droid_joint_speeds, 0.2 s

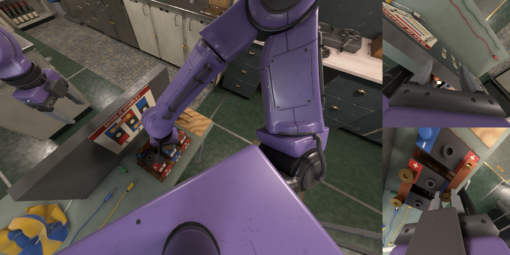R joints 137 9 49 128 -45 -51 117, 316 -29 142, 0 0 -100, -28 -96 0, 25. L joints 117 46 81 97 -30 -121 -27, 502 198 323, 0 0 -100, 88 -48 0, 66. Torso joints 818. Base. Head -27 62. Camera 107 -29 664, 42 -22 -88, -46 -89 0

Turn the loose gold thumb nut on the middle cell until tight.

[0.17, -0.14, -0.10, 0.01, 0.18, 0.21, 0.56, 0.87, 0.00, 0.01, 0.00, 0.01, 0.00, 0.00, 0.00, 0.30, 0.001, 0.000, 0.000, 0.00, 0.00, 0.00]
